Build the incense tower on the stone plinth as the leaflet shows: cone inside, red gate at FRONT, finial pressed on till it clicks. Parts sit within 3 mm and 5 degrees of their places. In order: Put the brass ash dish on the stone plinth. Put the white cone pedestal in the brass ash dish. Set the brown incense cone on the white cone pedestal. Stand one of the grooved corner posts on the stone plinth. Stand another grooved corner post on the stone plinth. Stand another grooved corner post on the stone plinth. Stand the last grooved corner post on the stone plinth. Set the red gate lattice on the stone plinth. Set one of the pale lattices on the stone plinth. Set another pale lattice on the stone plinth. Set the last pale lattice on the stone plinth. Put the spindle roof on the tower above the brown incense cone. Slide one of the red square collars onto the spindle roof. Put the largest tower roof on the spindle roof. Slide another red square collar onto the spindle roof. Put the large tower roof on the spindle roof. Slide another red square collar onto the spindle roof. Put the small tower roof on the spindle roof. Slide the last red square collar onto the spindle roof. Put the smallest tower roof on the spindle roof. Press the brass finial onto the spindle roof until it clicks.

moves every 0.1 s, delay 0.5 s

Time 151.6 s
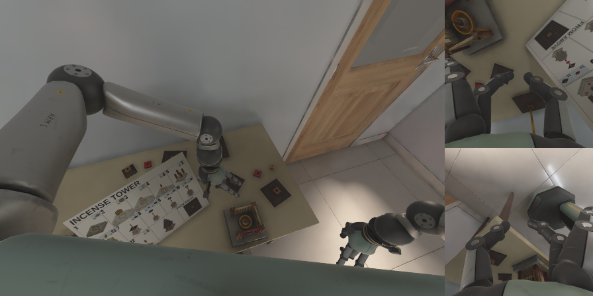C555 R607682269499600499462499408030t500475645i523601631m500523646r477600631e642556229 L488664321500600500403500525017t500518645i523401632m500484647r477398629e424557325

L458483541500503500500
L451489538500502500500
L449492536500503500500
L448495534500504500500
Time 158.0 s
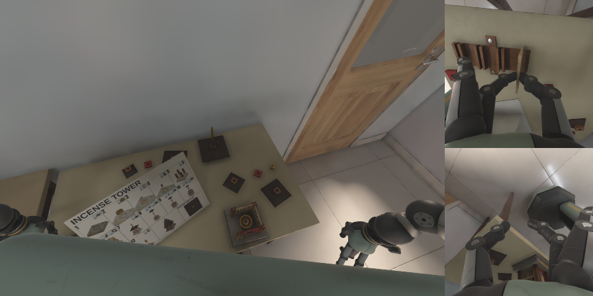C555 R607681269499600499462499407030t500475645i523601631m500523646r477600631e643556230 L337689277501600492471508595000t500508644i523415643m500492646r477418643e353553248

L502479500
L505476505500499500500
L518478519500494499500
L532483533500490499500
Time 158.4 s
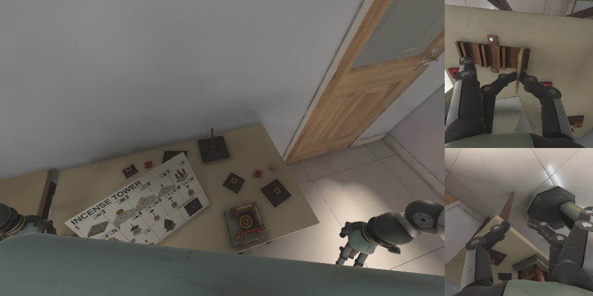C555 R607682269499600499462499407030t500475645i523601631m500523646r477600631e643556230 L337686277501600492471508595000t500508644i523417644m500492646r477420644e353551246

L539486542500488500500
L541486545500487500500
L543486545500487500500
L543487545500487500500
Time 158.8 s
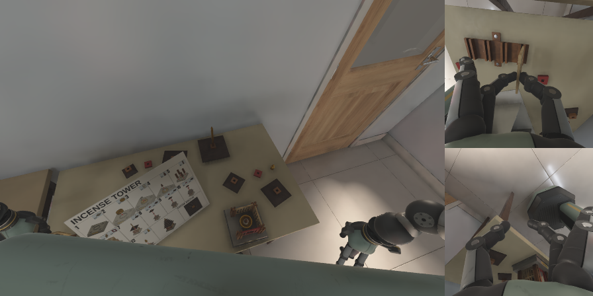C555 R607681269499600499462499407030t500475645i523601631m500523646r477600631e643556230 L339677279501600492469508595000t500508644i523417644m500492646r477420644e352547240

L543487543499487499500
L542487543499487499500
L543488543500486500500
L544488543500486500500e512505540
